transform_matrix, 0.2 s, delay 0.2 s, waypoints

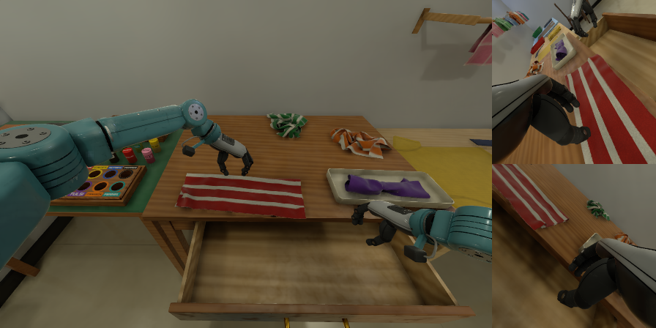R 416 -314 853, 2 10 -99, 99 15 3, 40, tips 15 20 124, 21 75 125, 4 75 126. L 594 36 897, 0 -1 -100, -7 100 -1, 40, tips 15 -19 124, 21 -74 126, 4 -75 125. Base. Head 0 42. Camera 176 0 1308, 74 0 -67, 0 -100 0
right matrix: -0.150 0.989 0.020 0.416 0.984 0.147 0.104 -0.314 0.100 0.035 -0.994 0.853; gripper: 0.040; thumb: 0.015 0.020 0.124; index: 0.021 0.075 0.125; middle: 0.004 0.075 0.126
left matrix: -0.998 -0.068 -0.002 0.594 -0.068 0.998 -0.015 0.036 0.003 -0.015 -1.000 0.897; gripper: 0.040; thumb: 0.015 -0.019 0.124; index: 0.021 -0.074 0.126; middle: 0.004 -0.075 0.125
base: 0.000 0.000 0.000
head: 0.001 0.734

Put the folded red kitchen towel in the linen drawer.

right matrix: -0.383 0.921 -0.077 0.446 0.923 0.384 0.004 -0.253 0.033 -0.070 -0.997 0.875
left matrix: -0.998 -0.068 -0.002 0.599 -0.068 0.998 -0.015 0.035 0.003 -0.015 -1.000 0.896
head: 0.001 0.743
